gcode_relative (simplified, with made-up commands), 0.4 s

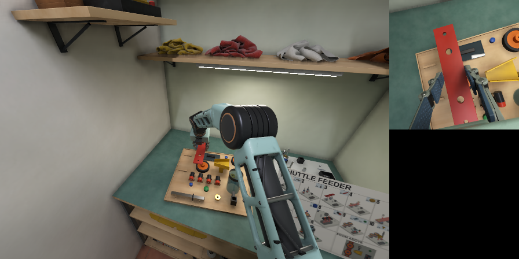R 646 349 173, 40 5 -91, 13 -99 0, 51. Base. Camera 4 165 755, 78 28 -56, 33 -94 0

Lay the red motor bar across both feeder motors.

G91 G1 X24.9 Y-90.6 Z19.0 A0.3 B-0.1 C-1.5 S41.4
